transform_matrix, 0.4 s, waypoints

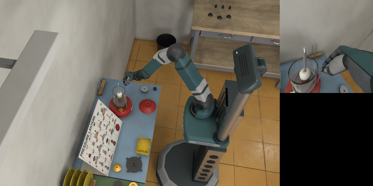R 578 -208 248, 34 25 -91, 58 -81 0, 0, tips 15 38 124, 17 55 126, 6 44 68. Base. Camera 280 920 1763, 10 -57 -81, -99 -16 0
matrix: 0.739 0.581 0.342 0.578 0.526 -0.814 0.246 -0.208 0.422 -0.002 -0.907 0.248; gripper: 0.000; thumb: 0.015 0.038 0.124; index: 0.017 0.055 0.126; middle: 0.006 0.044 0.068
base: 0.000 0.000 0.000

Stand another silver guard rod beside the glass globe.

matrix: 0.739 0.581 0.343 0.570 0.526 -0.814 0.246 -0.203 0.422 -0.001 -0.907 0.237; thumb: 0.016 0.041 0.123; index: 0.017 0.051 0.124
